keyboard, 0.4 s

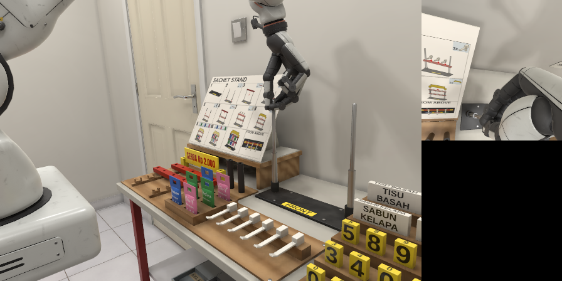R 168 107 872, -43 90 -3, 90 43 9, 0, tips 21 61 175, 33 68 175, 8 68 173, -14 61 80, -31 59 72. Base. Camera 376, -1 22 97, 100 7 0

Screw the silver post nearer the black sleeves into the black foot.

> e45
